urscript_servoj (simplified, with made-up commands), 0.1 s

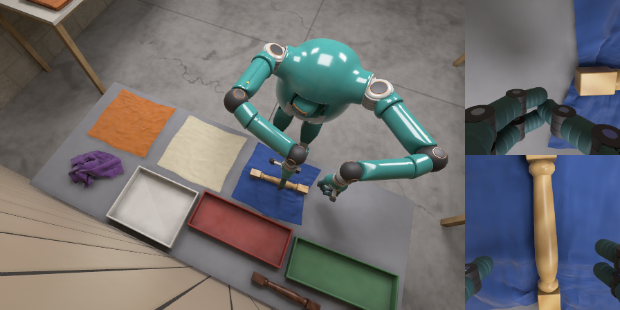R joints 120 38 -86 89 101 -81 -108, 494 11 98, 0 0 -100, -100 -7 0, 91, tips 0 -54 146, 12 55 147, -12 55 147. L joints 103 71 -71 110 -83 89 -28, 480 197 108, -1 -1 -100, -1 -100 1, 0, tips 0 4 145, 12 -4 146, -12 -5 146. Torso joints 409. Base. Camera 922 -72 1116, -39 -15 -91, -40 92 2
right: servoj([2.0935, 0.6591, -1.5037, 1.5593, 1.7646, -1.4139, -1.8870])
right: rq_move(70)
right: set_thumb([0.000, -0.054, 0.146])
right: set_index([0.012, 0.055, 0.147])
right: set_middle([-0.012, 0.055, 0.147])
left: servoj([1.7935, 1.2322, -1.2313, 1.9127, -1.4564, 1.5467, -0.4938])
left: rq_move(255)
left: set_thumb([0.000, 0.004, 0.145])
left: set_index([0.012, -0.004, 0.146])
left: set_middle([-0.012, -0.005, 0.146])
set_torso([0.409])
set_base([0.000, 0.000, 0.0000])

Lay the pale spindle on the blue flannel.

right: servoj([2.0801, 0.6489, -1.5107, 1.5548, 1.7493, -1.4046, -1.8847])
right: rq_move(87)
right: set_thumb([0.000, -0.049, 0.146])
right: set_index([0.012, 0.050, 0.147])
right: set_middle([-0.012, 0.050, 0.147])
left: set_thumb([0.000, 0.002, 0.144])
left: set_index([0.012, -0.001, 0.145])
left: set_middle([-0.012, -0.003, 0.146])
set_base([0.000, 0.000, 0.0001])
